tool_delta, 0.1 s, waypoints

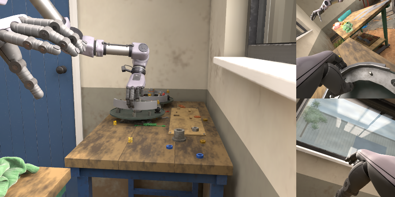R -148 36 439, 72 67 18, 69 -68 -25, 96, tips 15 -12 123, 26 105 124, 5 106 125, -16 106 122, -40 102 103. L -71 252 1190, -1 100 1, 18 -1 98, 33, tips 15 -21 124, 22 -69 125, 5 -70 125, -12 -43 56, -28 -40 50. Base. Camera 346, 0 19 98, 100 0 0

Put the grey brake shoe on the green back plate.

R501500500501500500500i500500500 L499501504501500499485t504467489i499517495m500516494r500500500l500500500 B500500500
